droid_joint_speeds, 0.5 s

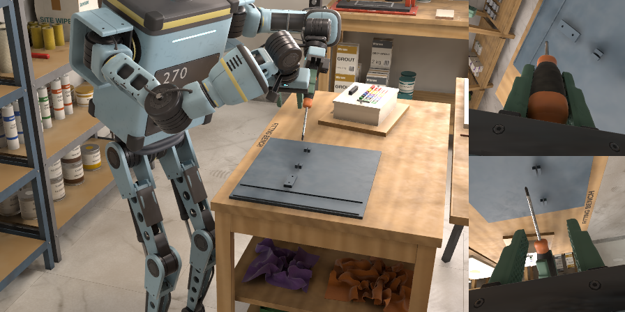R joints 92 12 -51 78 -85 101 126, 489 10 1101, -27 49 -83, -87 -49 0, 44. L joints 91 65 -68 129 -93 54 -75, 441 160 1078, 35 -62 -70, -54 49 -69, 29. Torso joints 472. Base. Camera 1457 -1218 1678, -62 65 -43, 73 69 -1

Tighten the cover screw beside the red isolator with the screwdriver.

[0.00, 0.00, 0.00, 0.00, 0.00, 0.00, 0.00, 0.60, 0.02, 0.50, 0.15, -0.14, 0.53, 0.42, -0.04, 1.00, 0.000, 0.000, 0.000, 0.000]
